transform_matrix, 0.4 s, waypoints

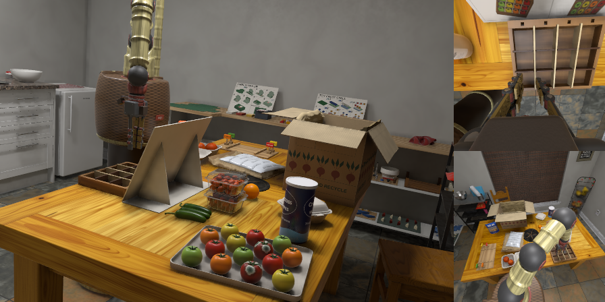R 429 -400 917, 0 0 -100, 15 -99 0, 30. Base. Camera 1622 -1582 1302, -52 83 -22, 83 55 11
matrix: 0.988 0.155 -0.003 0.429 0.155 -0.988 -0.003 -0.400 -0.003 0.002 -1.000 0.917; gripper: 0.030
base: 0.000 0.000 0.000

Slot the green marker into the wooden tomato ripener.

matrix: 0.988 0.156 -0.007 0.388 0.156 -0.988 0.005 -0.249 -0.006 -0.006 -1.000 0.917; gripper: 0.031
